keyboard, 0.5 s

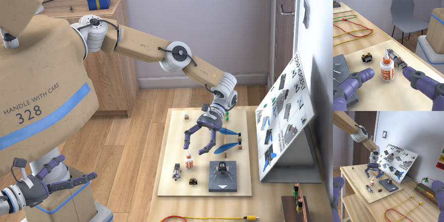R -297 701 871, 73 7 68, 68 -15 -72, 126, tips 0 -74 146, 0 74 147. L -1 963 1249, -55 37 -75, -80 0 59, 42, tips 0 29 146, 0 -29 146. Base. Camera 1030, -5 54 84, 100 10 0

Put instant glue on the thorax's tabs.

L> a12 f18 s21
